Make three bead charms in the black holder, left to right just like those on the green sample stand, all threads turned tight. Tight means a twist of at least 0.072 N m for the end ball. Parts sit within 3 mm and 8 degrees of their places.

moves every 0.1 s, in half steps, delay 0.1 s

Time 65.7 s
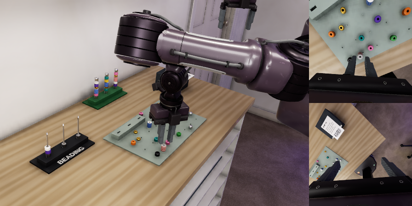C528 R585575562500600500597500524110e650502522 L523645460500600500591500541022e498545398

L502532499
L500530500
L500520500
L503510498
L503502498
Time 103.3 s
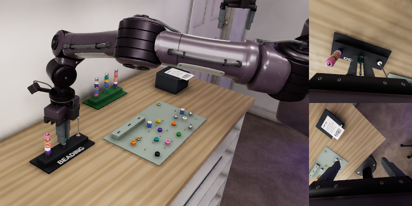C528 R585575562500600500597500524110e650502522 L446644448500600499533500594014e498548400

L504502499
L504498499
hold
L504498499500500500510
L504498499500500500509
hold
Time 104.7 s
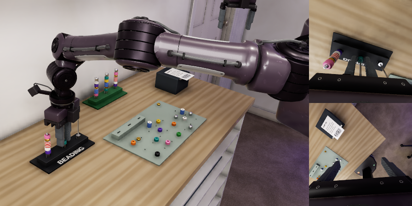C528 R585575562500600500597500524110e650502522 L446643448500600500533500594023e498547400

L518406505500512500500
L551444519500534500500e504468492
L583492534500558500500e504478488
L596520540500570500500
L598526538500572500500
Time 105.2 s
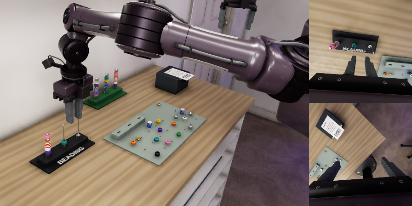C528 R585575562500600500597500524110e650502522 L456627452500600500556500583023e499538393

L598528538499570498500
L599526540499570498500
L599526540500572500500
L596526540500570500500e500496536
L592526537500566500500e502494542
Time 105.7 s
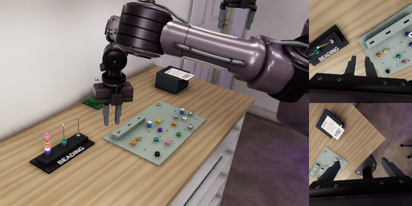C528 R585575562500600500597500524110e650502522 L482634463500600500596500528023e499539395

L583524534502560499500e503498544
L563526523502544499500
L542526516500528500500
L522524507500516500500
L508518502
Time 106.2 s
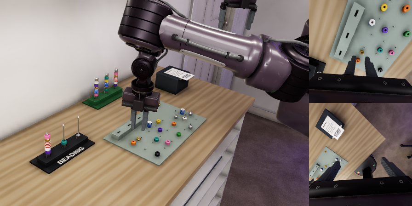C528 R585575562500600500597500524110e650502522 L501642471500600500598500480023e500539404

L502510499
hold
hold
hold
hold
hold
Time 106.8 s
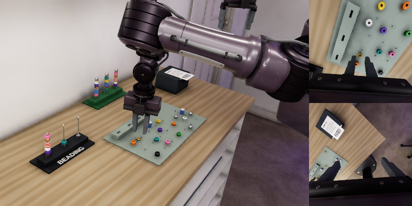C528 R585575562500600500597500524110e650502522 L502645471500600500597500477023e500540405

L500498500
L499498498
hold
hold
hold
L502518499
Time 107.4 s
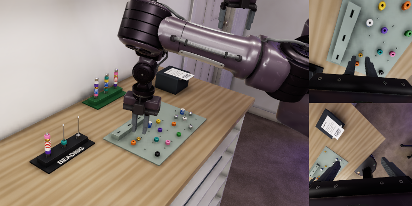C528 R585575562500600500597500524110e650502522 L502645471500600500597500477023e500540405

L502536499e497532514
L502536499e497534509
L502524499
L503510498
hold
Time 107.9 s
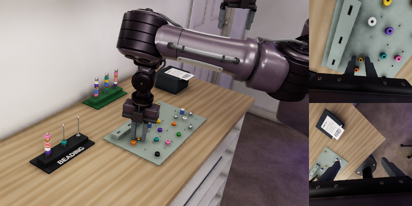C528 R585576562500600500597500524110e650502522 L502653471500600500597500477023e499545407

hold
hold
L502498499500500500477
hold
hold
hold
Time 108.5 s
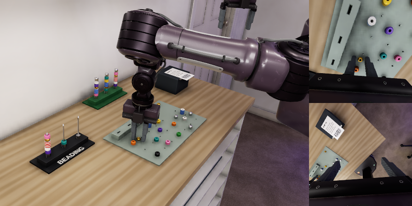C528 R585575562500600500597500524110e650502522 L502652471500600500597500477019e499545406

hold
hold
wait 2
L499466498500498500500
L488436493500490500500
L461434481500468500500
